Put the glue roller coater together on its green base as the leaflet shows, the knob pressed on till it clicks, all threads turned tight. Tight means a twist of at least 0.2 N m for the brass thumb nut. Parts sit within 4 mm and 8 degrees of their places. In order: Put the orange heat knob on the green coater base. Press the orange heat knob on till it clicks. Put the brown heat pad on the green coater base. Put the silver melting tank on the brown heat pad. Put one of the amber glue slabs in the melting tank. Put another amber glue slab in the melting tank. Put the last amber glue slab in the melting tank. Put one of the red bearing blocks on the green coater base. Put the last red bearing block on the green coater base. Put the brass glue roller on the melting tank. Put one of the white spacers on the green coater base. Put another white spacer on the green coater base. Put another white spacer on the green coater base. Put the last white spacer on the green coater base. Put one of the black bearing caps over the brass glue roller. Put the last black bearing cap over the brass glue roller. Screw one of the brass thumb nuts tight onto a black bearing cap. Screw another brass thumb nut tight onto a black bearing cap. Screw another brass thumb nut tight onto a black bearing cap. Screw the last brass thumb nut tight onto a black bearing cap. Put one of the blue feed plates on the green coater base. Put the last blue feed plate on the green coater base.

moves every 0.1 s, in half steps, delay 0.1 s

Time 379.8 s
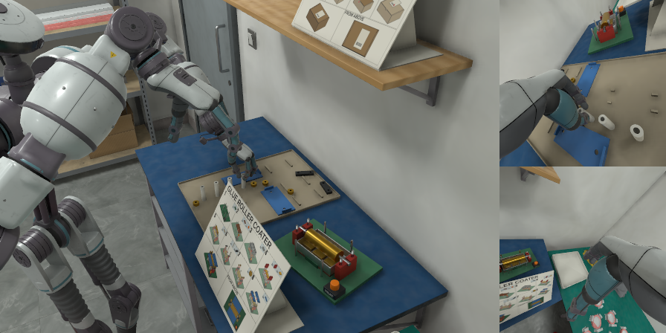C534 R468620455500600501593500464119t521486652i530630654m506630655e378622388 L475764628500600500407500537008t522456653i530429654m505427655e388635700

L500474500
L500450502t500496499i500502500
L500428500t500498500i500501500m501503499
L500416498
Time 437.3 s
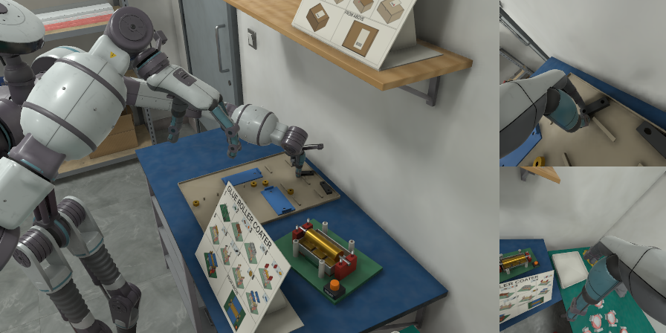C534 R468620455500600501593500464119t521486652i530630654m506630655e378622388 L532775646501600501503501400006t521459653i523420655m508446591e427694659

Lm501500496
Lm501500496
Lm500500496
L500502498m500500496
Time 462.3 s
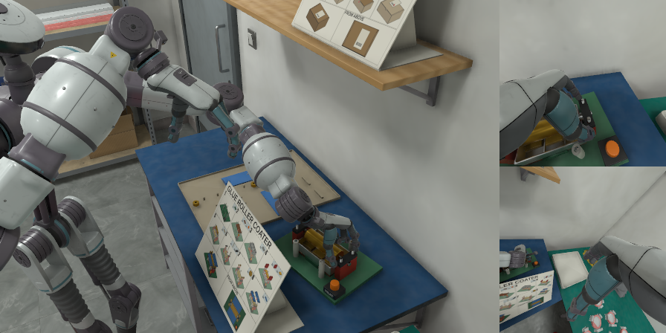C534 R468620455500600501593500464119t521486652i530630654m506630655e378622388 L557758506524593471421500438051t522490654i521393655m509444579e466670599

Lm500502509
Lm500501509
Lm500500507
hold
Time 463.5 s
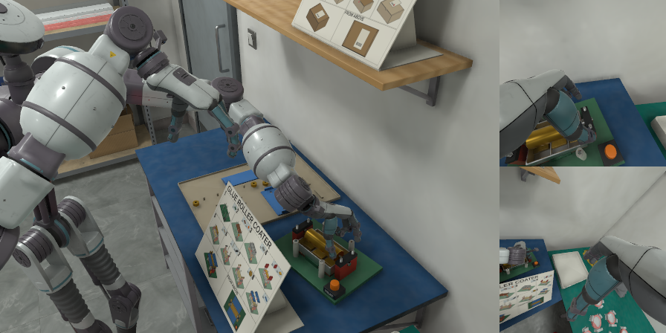C534 R468620455500600501593500464119t521486652i530630654m506630655e378622388 L557747506524593470421500438057t522495654i521389655m509446593e467666601

hold
hold
hold
L500498500
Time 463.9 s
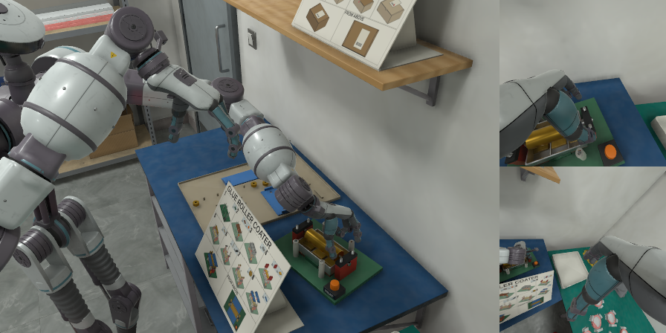C534 R468620455500600501593500464119t521486652i530630654m506630655e378622388 L557748506524593471421500438057t522495654i521389655m509446593e467666601

hold
L500500500
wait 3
Lt500503500i501496500m499500506
Lt500508500i504490501m499496527
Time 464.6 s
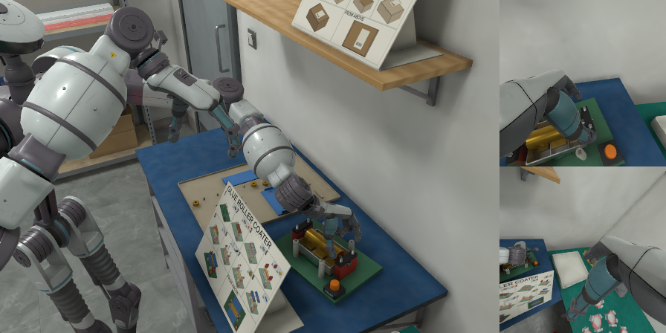C534 R468620455500600501593500464119t521486652i530630654m506630655e378622388 L557747506524593471421500438057t522495654i521389655m509446593e467666601

Lt500514499i507489500m498469551
Lt500515498i507489499m497438552
Li504491498m499432529
Lm500463508
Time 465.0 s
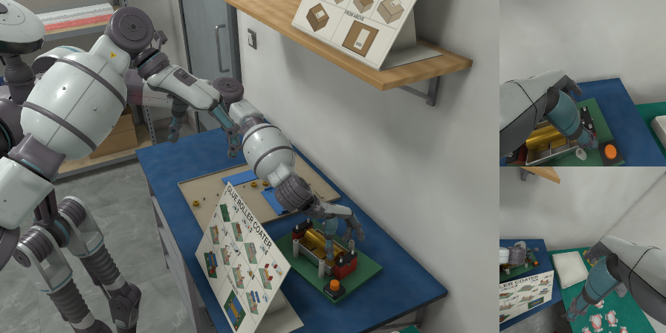C534 R468620455500600501593500464119t521486652i530630654m506630655e378622388 L557747506524593471421500438093t522509653i528376655m506415647e467666601

Lm500481499
hold
hold
hold
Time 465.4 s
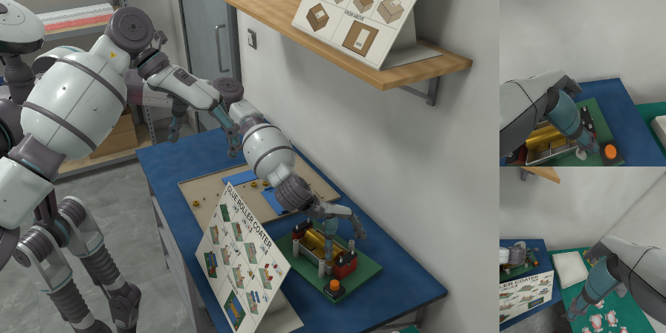C534 R468620455500600501593500464119t521486652i530630654m506630655e378622388 L557747506524593471421500438119t521514652i529370653m506371655e467666601

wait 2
L498500504t500497501i500502501m500501500
L488500524504500502500t500491501i500508501m500504500e500488522
L478500550506500504500t500488501i500511501m500508500e498482544
L465498578506500506500t500488500i500511500m500510500e489482572
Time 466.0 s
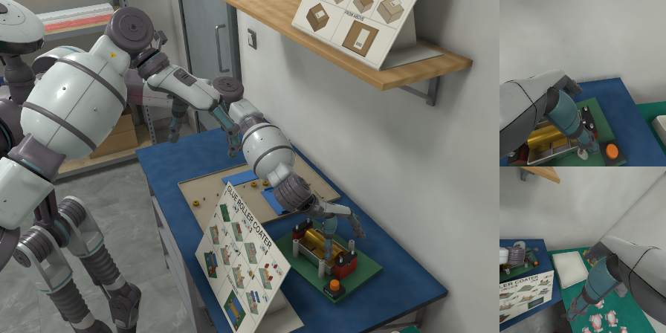C534 R468620455500600501593500464119t521486652i530630654m506630655e378622388 L556748508523593472421501438117t522510653i529374654m506371654e467665603

L453496600506502506500t500489500i501509500m500510500e481482594
L447498614508502506500t500490500i501510500m500510500e473482606
L443502618508500508500t500490500i500510500m500510500e469482606
L443502618508500508500t500489500i500511500m500511500e463480606
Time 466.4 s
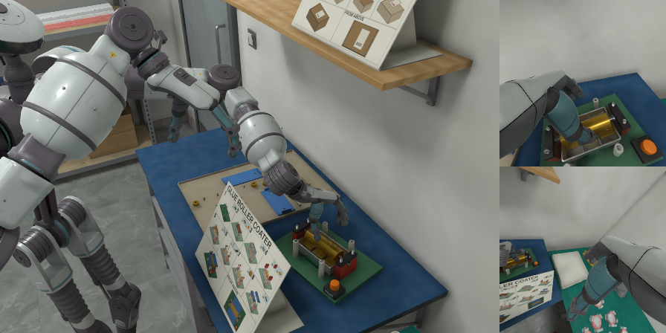C534 R468620455500600501593500464119t521486652i530630654m506630655e378622388 L547747528520595476421501439088t522495653i530388655m506384654e463661622

L445500618508500508500t500489500i500510500m500511500e457480604
L445498618508500508500t500489500i500511500m500511500e453478600
L443500620508500508500t500491500i500511500m500511500e449478596
L443500620508500506500t500491500i500505500m500510500e443478594
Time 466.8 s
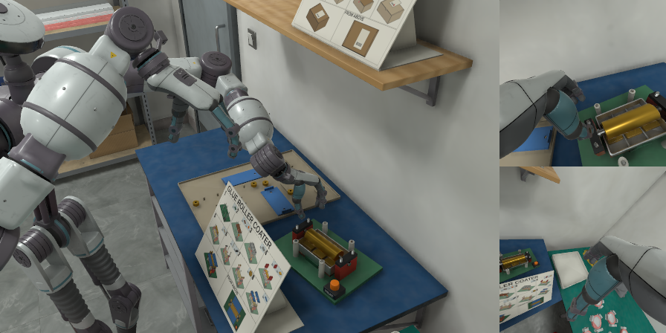C534 R468620455500600501593500464119t521486652i530630654m506630655e378622388 L534747554515597482421501439060t522481653i530402655m506399654e454657644

L445500620508500506500t500499500i500505500m500506500e437478592
L445500620508500508500t500499500i500504500m500505500e433478588
L443502618508500508500t500498500m500504500e431478584
L443500616508500508500t500498500m500501500
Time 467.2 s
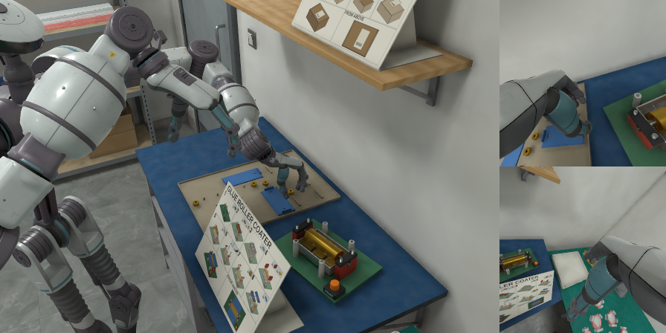C534 R468620455500600501593500464119t521486652i530630654m506630655e378622388 L522747580511599487421501439046t522476653i530410655m506409654e441652664

L445500616508500508500t499500500m500501500
L447498618508500506500t500501500
L445502618508500506500t500497500i500502500m500501500
L447508610508500506500t500499500i500499500
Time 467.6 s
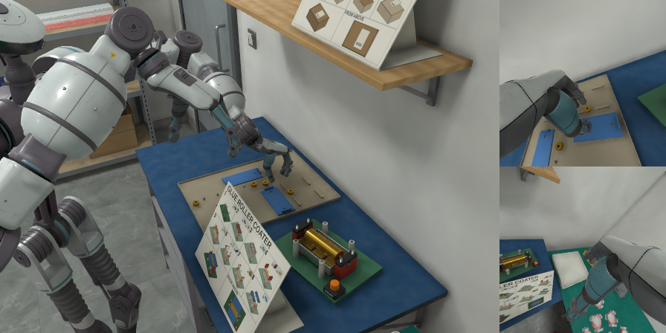C534 R468620455500600501593500464119t521486652i530630654m506630655e378622387 L509747606506600493421500439043t521474653i530412655m506411654e423648681

L453516598508500506500t500498500i500501500
L463530580508500506500i500499500
L472542560506500506500
L484544538504500504500
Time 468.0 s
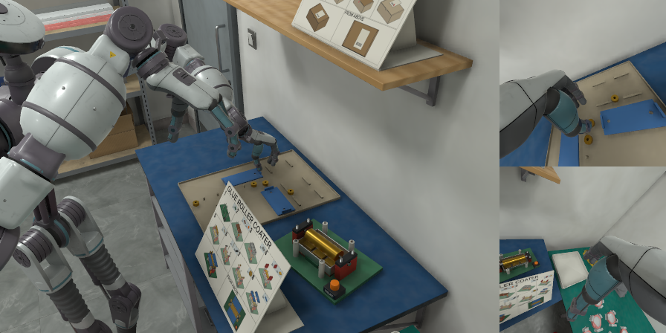C534 R468620455500600501593500464119t521486652i530630654m506630655e378622387 L498751628502600498421501439040t521472653i530412655m506411654e409644691

L492542522
L496536510
L496530504
L500516500
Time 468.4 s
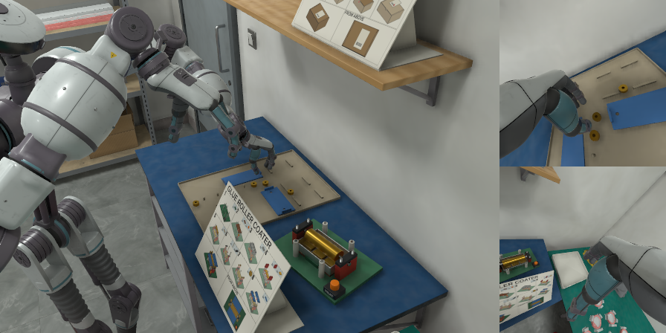C534 R468620455500600501593500464119t521486652i530630654m506630655e378622387 L495760633500600500421500439040t521472653i530412655m506411654e408645691

hold
hold
hold
L502508496
L504516492
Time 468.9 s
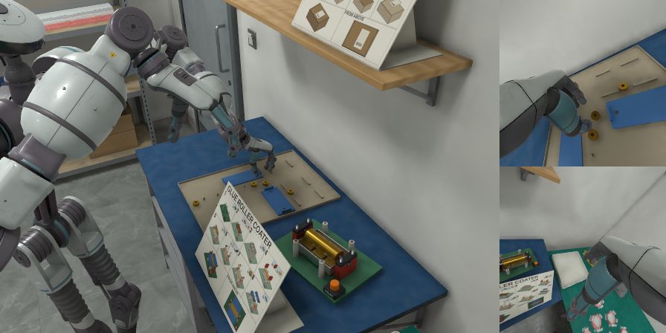C534 R468620455500600501593500464119t521486652i530630654m506630655e378622387 L495762634500600500421500439040t521472653i530412655m506411654e409646690

L506520490
L508520490
L508528488e526508482
L508536488500500502500
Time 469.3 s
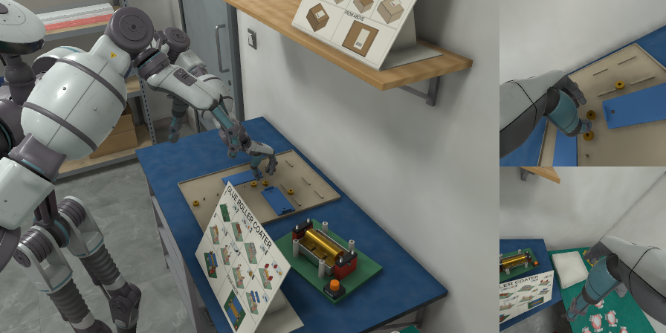C534 R468620455500600501593500464119t521486652i530630654m506630655e378622387 L497766632500600500421500439040t521472653i530412655m506411654e412648689

L508538494
L500540498
L500522500
L500506500
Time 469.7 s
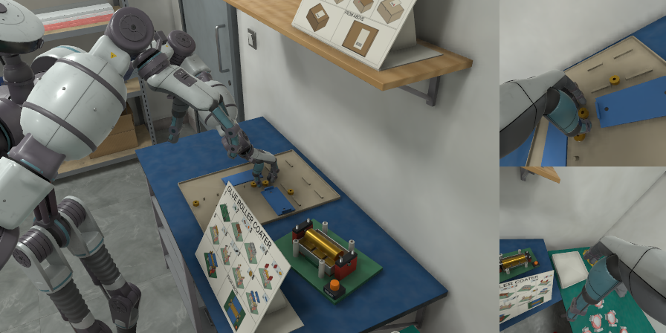C534 R468620455500600501593500464119t521486652i530630654m506630655e378622388 L498774630499600500421499439040t521472653i530412655m506411654e417650685

hold
hold
Lt500499500i500501500m500501500
Lt500495500i500505500m500505500
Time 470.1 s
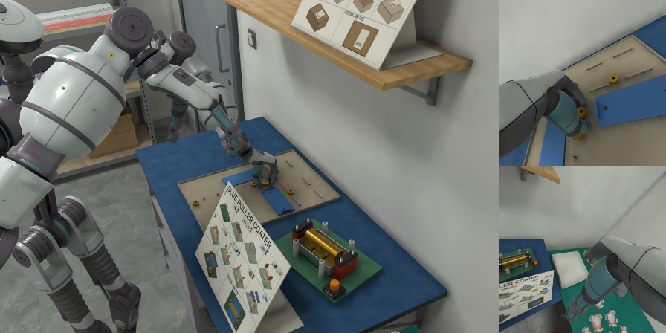C534 R468620455500600501593500464119t521486652i530630654m506630655e377622388 L498775630500600500421500439040t521472653i530412655m506411654e418651685

L500500500t500492500i500509500m500508500
Lt500490500i500512500m500510500
Lt500499500i500502500m500501500
Lt500496499i500504499m500501500
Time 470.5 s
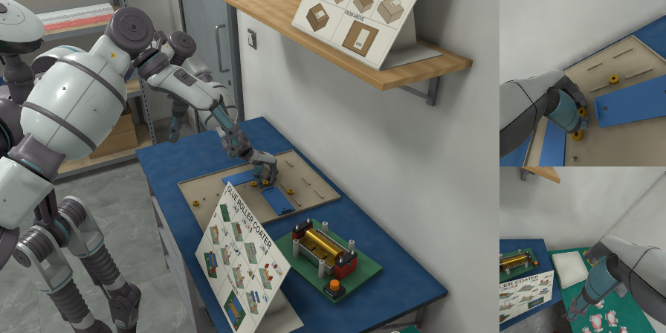C534 R468620455500600501593500464119t521486652i530630654m506630655e378622388 L498775630500600500421500439023t522463653i530420655m506421654e418651685

Lt500492498i500506498m500503499
Lt501490498i500507498
Lt500494499
hold
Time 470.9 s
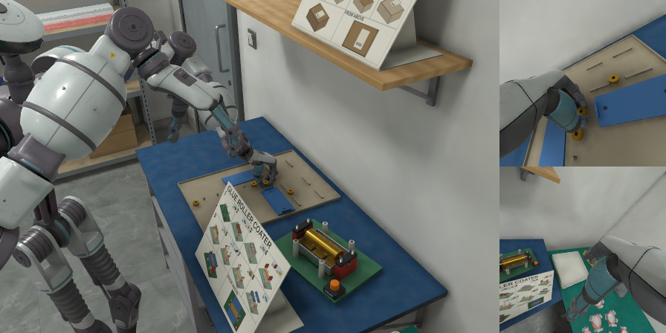C534 R468620455500600501593500464119t521486652i530630654m506630655e378622388 L498775630499600500421500439018t522460652i530422654m506422654e418651685

hold
hold
Lt501494498
hold
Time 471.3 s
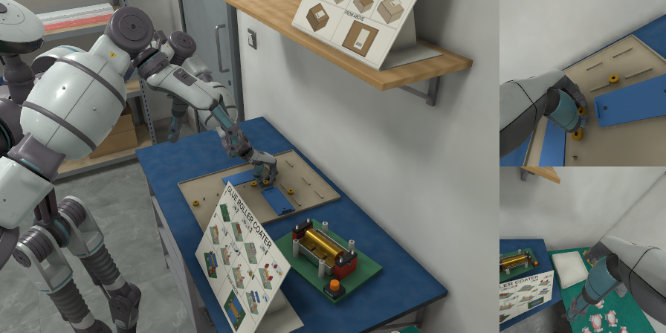C534 R468620455500600501593500464119t521486652i530630654m506630655e378622388 L498775630499600500421499439018t521460653i530422654m506422654e418651685

Li500505499m500502499
Lt501494499m500503499
hold
hold
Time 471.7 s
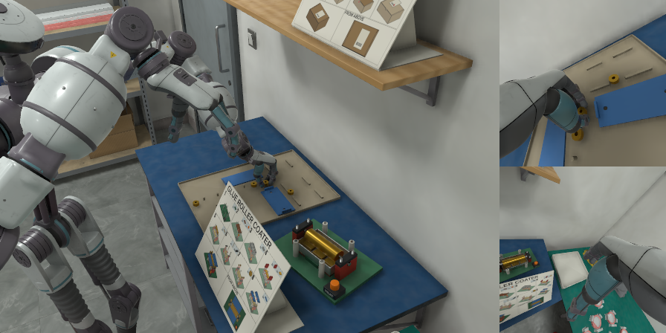C534 R468620455500600501593500464119t521486652i530630654m506630655e378622388 L498775630499600500421499439017t522460652i530423654m506422654e418651685

hold
L500474500
L500446500
L500422500
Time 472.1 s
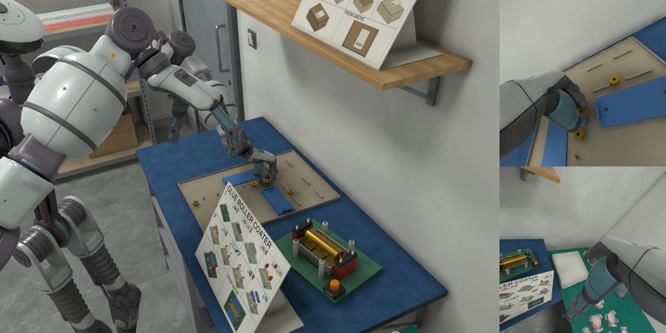C534 R468620455500600501593500464119t521486652i530630654m506630655e378622388 L498771630500600500421500439017t522460653i530423654m505422654e417650685

L498414500502500500500
L502406494
L508406486500500500500
L520422464
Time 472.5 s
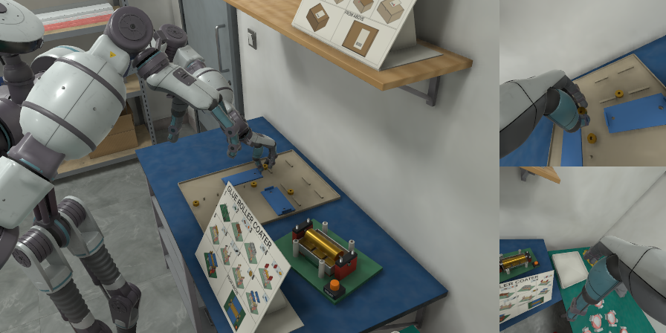C534 R468620455500600501593500464119t521486652i530630654m506630655e378622388 L498752629500600501421500439017t522460653i530423654m505422654e410645690

L534444438500498500500
L549472410500496500500t500493498i499505499e578510451
L559490392500496500500
L565498384502496500500
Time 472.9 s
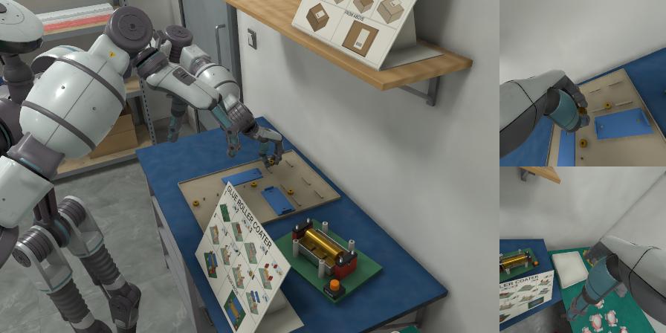C534 R468620455500600501593500464119t521486652i530630654m506630655e378622388 L506741614500600500422500437017t522460653i530423654m505422654e417645686

L561502384502494502500
L561500384500494500500e597518405
L559500384500496500500e589514401
L561500384500496500500e581516397
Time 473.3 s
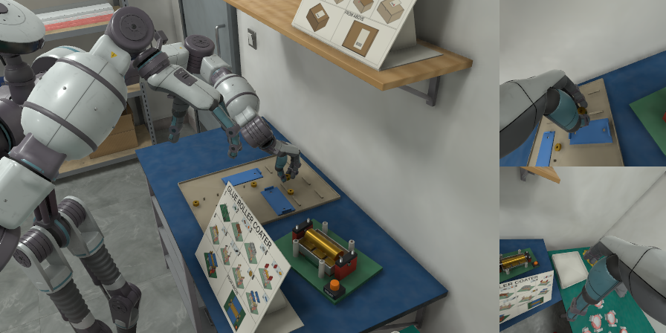C534 R468620455500600501593500464119t521486652i530630654m506630655e378622388 L520742589500600500425500434017t522460653i530423654m505422654e439649667

L563498384500494498500e573516393
L561502386500494498500e567516388
L561502384500496498500e561516384
L561500384500496498500e553516380
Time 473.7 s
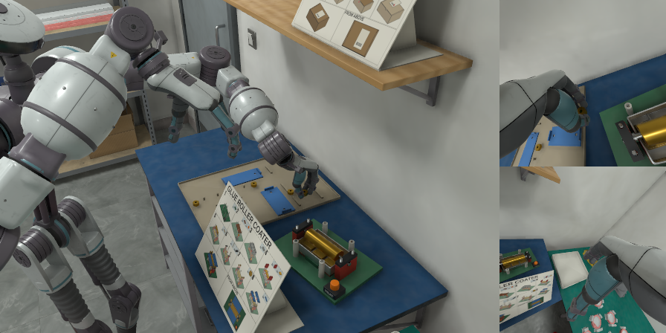C534 R468620455500600501593500464119t521486652i530630654m506630655e378622388 L534742564500600500428500431017t522460652i530423654m505422654e456653643

L561500384500494498500e547516374
L561500384500494498500e539514370
L561500386500496498500e531514366
L561500388500496498500e523514366
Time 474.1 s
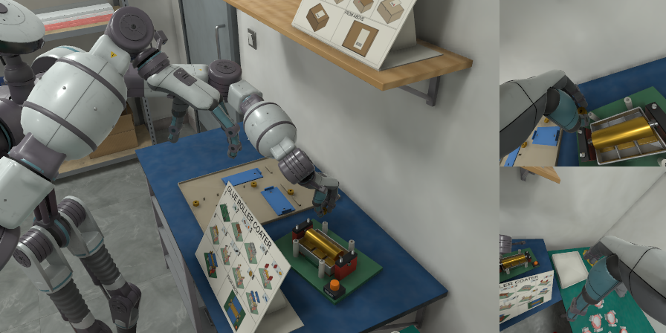C534 R468620455500600501593500464119t521486652i530630654m506630655e378622388 L547742539499600500431500428017t522460652i530423654m505422654e466656616

L557500392500496498500e515514364
L551504402e507514372
L547500416500498496500e499510384
L536508436e493512400
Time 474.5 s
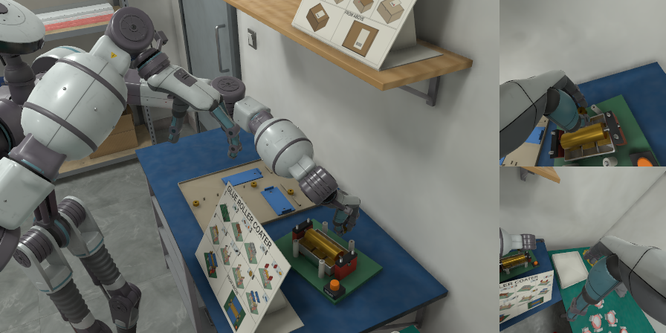C534 R468620455500600501593500464119t521486652i530630654m506630655e378622388 L559742516499600500432500426017t522460652i530423654m505422654e470659586

L526520454500498498500e489516420
L516524476
L508526492
L506516500
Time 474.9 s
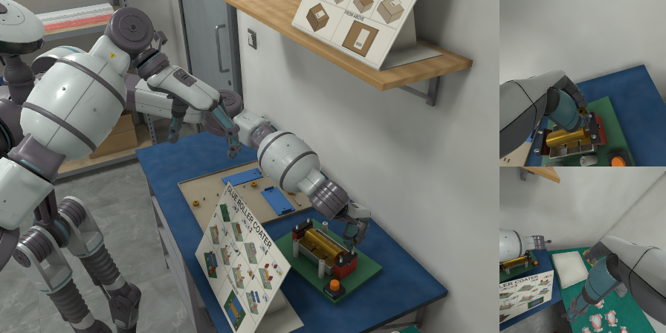C534 R468620455500600501593500464119t521486652i530630654m506630655e378622388 L564746507499600501433500425017t522460652i530423654m505422654e468662568

hold
L500500502500500498500
hold
hold
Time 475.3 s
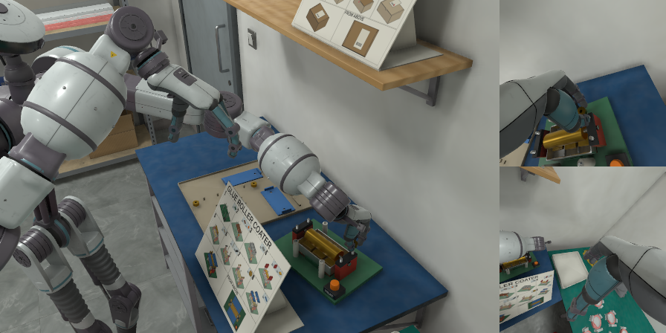C534 R468620455500600501593500464119t521486652i530630654m506630655e378622388 L564747508500600501433501425017t522460652i530423654m505422654e467663567

L500500500
hold
L500504500498500498500
L498508500496500496500
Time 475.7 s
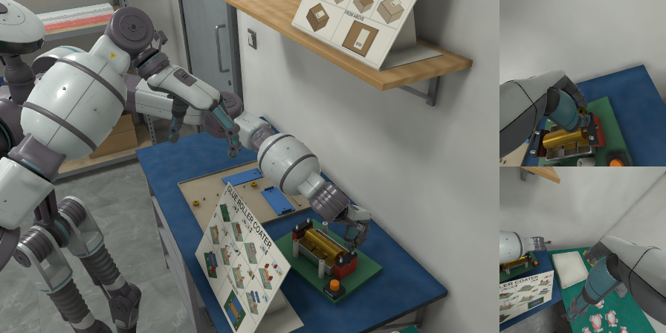C534 R468620455500600501593500464119t521486652i530630654m506630655e378622388 L564747507501600500433501425017t522460652i530423654m505422654e467663567

L496512500496500494500
L498510500496500494500
L498510498496500496500
L500510498
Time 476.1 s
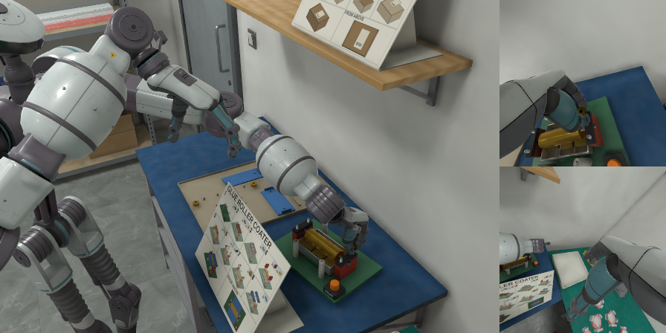C534 R468620455500600501593500464119t521486652i530630654m506630655e378622388 L564749507505600498433501425017t522460652i530423654m505422654e468664570

L500512498
L500512500
L498512500t499493498
L498510500
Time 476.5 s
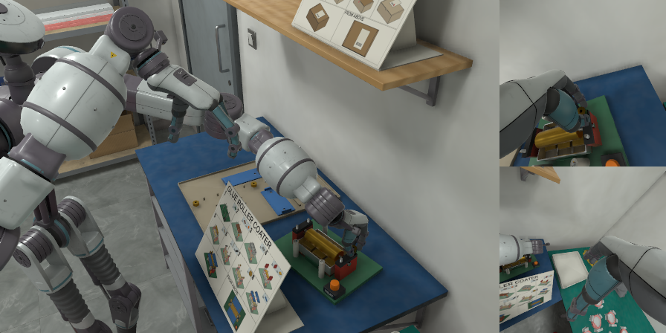C534 R468620455500600501593500464119t521486652i530630654m506630655e378622388 L564752507505600497433501425016t522459652i530423654m505422654e467666570

L500500500
hold
hold
L498496500
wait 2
L482496516504500506500t499494498
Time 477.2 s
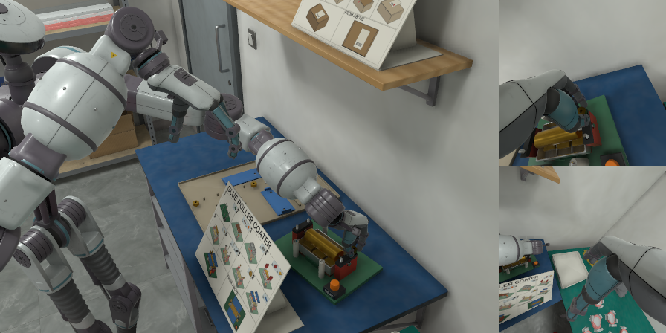C534 R468620455500600501593500464119t521486652i530630654m506630655e378622388 L564753507505600497433501425017t521459652i530423655m505422654e467666570

L468496526506500510500t500498500i500502500m500501500
L470500504506500508500t500501500i500502499m500499500
L484502472i500503499m500497501
L514500450t500503500i500503499
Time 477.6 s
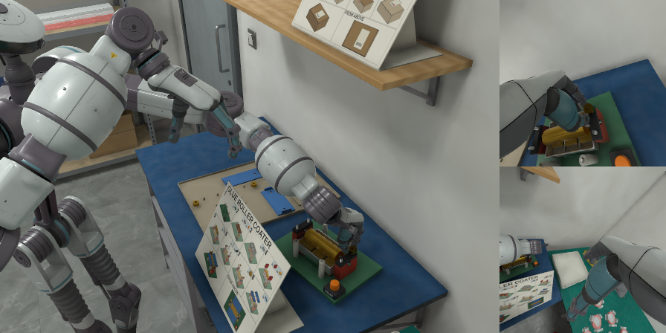C534 R468620455500600501593500464119t521486652i530630654m506630655e378622388 L560752510501600500434501425017t522458652i530419656m505423654e467666573

L542504446t500502500i500507498m500498500
L550506460t500502500m500498500
L546504486
L530502520m501506498
